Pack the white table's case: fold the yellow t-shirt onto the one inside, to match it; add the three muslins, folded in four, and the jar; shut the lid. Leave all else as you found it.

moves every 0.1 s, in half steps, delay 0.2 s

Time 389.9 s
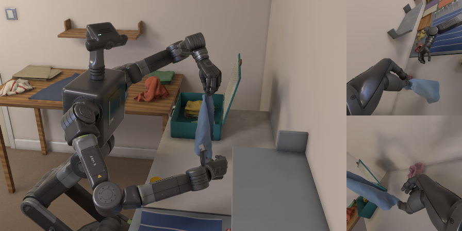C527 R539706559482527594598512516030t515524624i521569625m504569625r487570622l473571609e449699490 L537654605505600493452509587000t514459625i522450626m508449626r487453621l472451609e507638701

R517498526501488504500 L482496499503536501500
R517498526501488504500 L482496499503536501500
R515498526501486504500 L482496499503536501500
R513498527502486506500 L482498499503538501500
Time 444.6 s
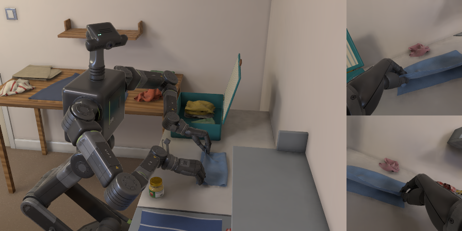C527 R530737571547586520587458473000t515551622i523557627m504540622r488547622l473549609e459695494 L540737624538586465409541501000t516453625i522444627m504453625r487452621l472450610e493684717

R488498498t500474503i498513499m499522504r500516500l501516500 L487498501t499522501i500490499m500484501r500485500l501484499
R488498498t499475503i499508498m501519502r500509499l502509499 L488496503t498524501i500491499m500484500l501490499e501494502
R489498500t499491501i500502499m501507500l501504499 L490496502t499512500i500496499m500493499l501496499
R489496500t500499500i500498500 L490496502t500503500i500499500m500498500
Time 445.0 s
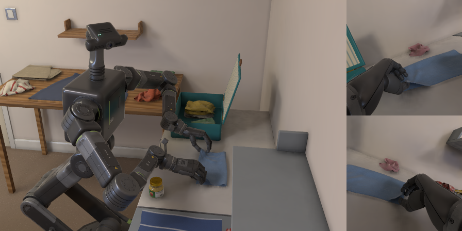C527 R528736571547586520587458473021t515530624i521568626m503563625r487566622l472568610e458695493 L538737624538586465409541501017t515468624i521434626m504437626r487433622l472433610e492684717

R491498499t500502500m500499500 L492498501i500501500
Ri500499500
Lt500499500i500501500
hold
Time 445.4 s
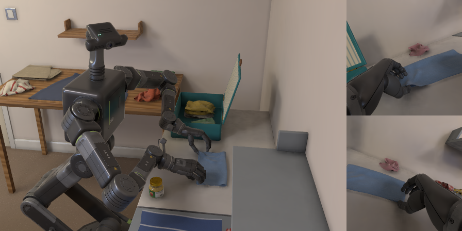C527 R526736571547586520587458473027t515526624i521567626m504568625r487568621l472570609e457695493 L536736625538586465409541501027t515475624i521432625m504433625r487432622l472430609e492684717

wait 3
L500498500
hold
hold
R487496501e502496499 L486496503t500504500i500496500m500496500r501496499l500496500
R477494501 L474494506
R472492500 L469494508
R475490502 L472490505
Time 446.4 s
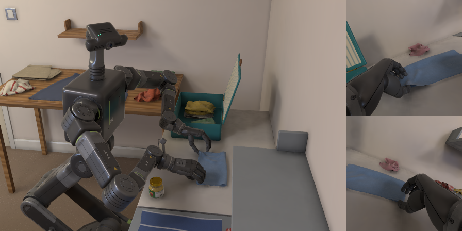C527 R526736571547586520587458473026t515526624i521567625m504567625r487568621l472570609e457695493 L536736625538586465409541501028t515475624i521432625m504432625r487432622l472429609e492684718

R481480501496496506500 L479480502506508504500
R487466501493492514500 L485468500513520506500
R494452500488490518500 L491456499516526508500
R496446500488488518500e527444493 L493452499519530510500
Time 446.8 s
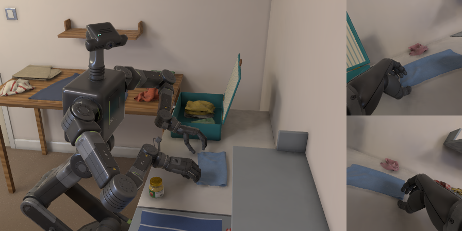C527 R521734571546586520588459474026t515526624i521567625m504567625r487568621l472570609e456695492 L530734626537586466409541503034t515478624i521429625m504429625r488429621l472427609e490683720

R497452499487484516500 L496460495516532508500
R500464496488482513500 L500474494515532505500
R501474493489480511500 L504484488514534503500
R504476488490480508500 L507484484516534502500e509466501
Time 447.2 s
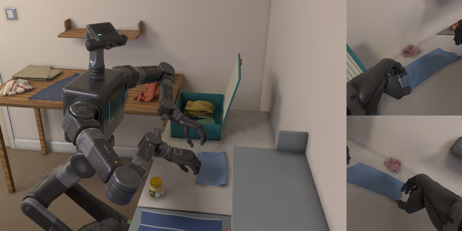C527 R520725571535592516593468484026t515526624i521567625m504567625r487568621l472570609e460685490 L529727626526592470409534525034t515478624i521429625m504429625r488429621l472427609e489673724

R504480483490478508500 L510486483514534503500e513464495
R506482483490480508500 L511486480514534503500
R505482481490480508500 L513488478514534503500
R505484481489480509500 L513490478514534503500
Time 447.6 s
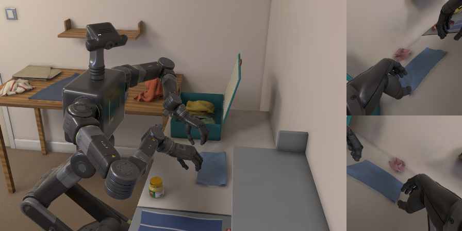C527 R520721569526596514596474499026t515526624i521567625m504567625r487568621l472570609e460677487 L530724624518595475417528548034t515478624i521429625m504429625r488429621l472427609e490667724

R506484478489478509500 L514490477514534503500
R508486477489478511500 L516490474514534503500
R507486475491480510500 L515492472513534501500
R508486477490480508500 L515494472513534501500
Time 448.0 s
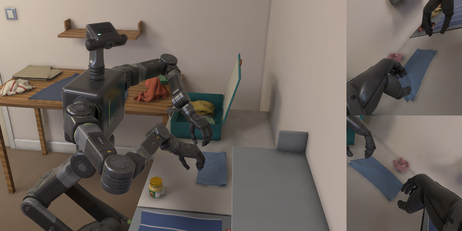C527 R521718566518598510597480515026t515526624i521567625m504567625r487568621l472570609e458670484 L532723620510598481430521568034t515478624i521429625m504429625r488429621l472427609e494661721

R507486480490480508500 L516496474514534503500
R507486480490480508500 L516494474514534503500e536448451
R508486482492480507500 L514496475512534502500e531460455
R508486482495478504500e493474494 L514498475509536501500e524474458
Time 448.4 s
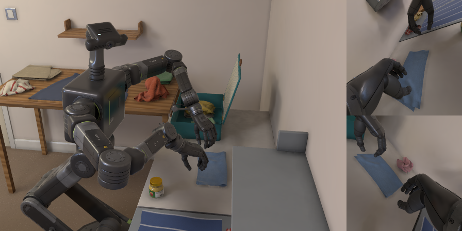C527 R523716561511599505595488530026t515526624i521567625m504567625r487568621l472570609e456664482 L536722615505599488448513584034t515478624i521429625m504429625r488429621l472427609e501654713

R510486483497478503500 L512502476506536500500e524492462
R510484483497480503500 L514504475504536500500
R510488483498480505500 L514512475504536500500
R512488482498480505500 L516514474504538500500
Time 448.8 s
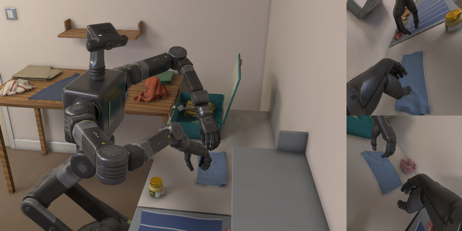C527 R525713557507600503590493543026t515526624i521567625m504567625r487568621l472570609e454659481 L539722610502600494469506595034t515478624i521429625m504429625r488429621l472427609e507648705

R514488481498478505500 L515514472504538500500
R513488484497478503500 L515514472504538500500
R513488484497478503500 L517516472504536500500
R513490484497480503500 L515516472504534500500
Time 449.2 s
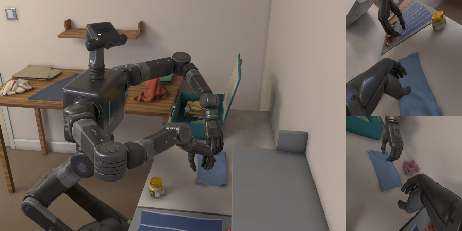C527 R527712554503600502583497555026t515526624i521567625m504567625r487568621l472570609e454656481 L542724605500600497493503600034t515478624i521429625m504429625r488429621l472427609e512654698

R509492490 L510510481502522499500
L503502492502510499500
hold
hold
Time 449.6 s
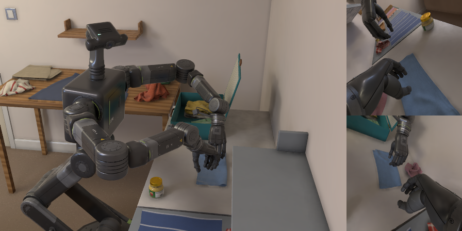C527 R530710550500600500576500565026t515526624i521567625m504567625r487568621l472570609e455656481 L545728600499600500515500599034t515478624i521429625m504429625r488429621l472427609e515660689

hold
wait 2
R498500501
hold
hold
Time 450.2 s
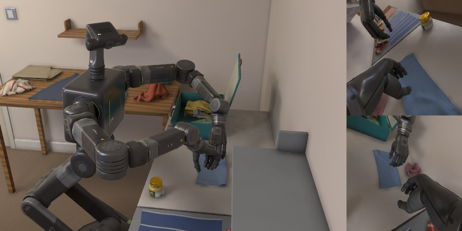C527 R530710550500600500576500565026t515526624i521567625m504567625r487568621l472570609e455656481 L545728600499600500516500599034t515478624i521429625m504429625r488429621l472427609e516660688

hold
L497522497e502506495
L498544494499498498500e506518487
L498554494e504526488
L500542496500498500500e501524491
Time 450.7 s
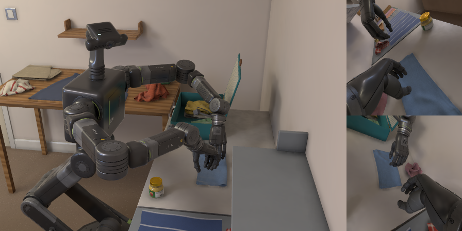C527 R530710550500600500576500565026t515526624i521567625m504567625r487568621l472570609e455656481 L545729599500600500515500599034t515478624i521429625m504429625r488429621l472427609e516660688

L499532498500498500500e501520491
L497526499e501516493
L498514501e499508498
hold
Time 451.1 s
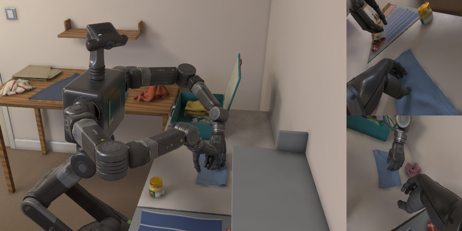C527 R530710550500600500576500565026t515526624i521567625m504567625r487568621l472570609e455656481 L545738598499600500514500599034t515478624i521429625m504429625r488429621l472427609e516665686

R501498502
hold
hold
Lt500494500i500503500m500504500r500504500l500505500
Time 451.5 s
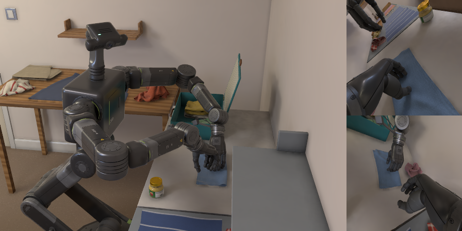C527 R530710550500600500576500565026t515526624i521567625m504567625r487568621l472570609e455656481 L545739598500600500514500599034t515478624i521429625m504429625r488429621l472427609e516665685

hold
Li500504500m500505500r500504500l500505500
Lt500495500i500504500m500505500r500504500l500505500
Lt500495500m500505500r500504500l500505500
